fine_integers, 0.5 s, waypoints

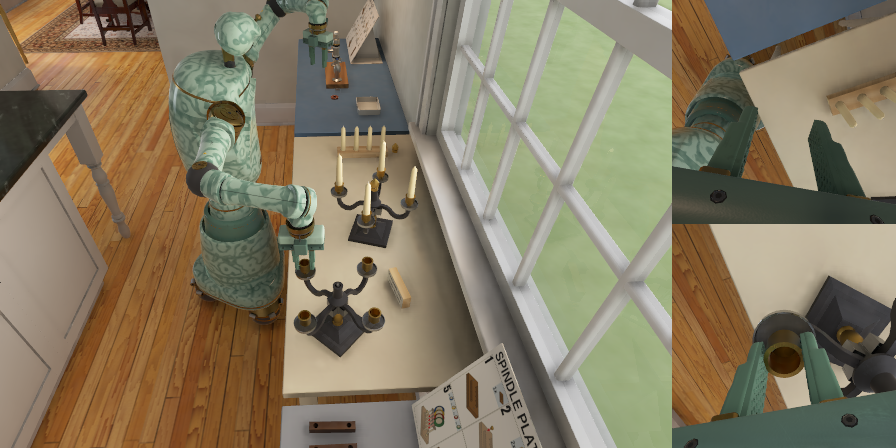R 325 -712 175, 3 -3 -100, 99 -10 3, 28. L 409 216 337, 0 0 -100, 82 -58 0, 44. Base. Camera 346 -1482 1023, 6 73 -68, 100 -8 0
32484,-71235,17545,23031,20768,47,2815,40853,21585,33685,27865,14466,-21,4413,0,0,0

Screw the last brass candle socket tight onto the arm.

32514,-71315,17587,30289,6995,364,0,40853,21595,33684,27865,14465,-24,4413,-2,7,0
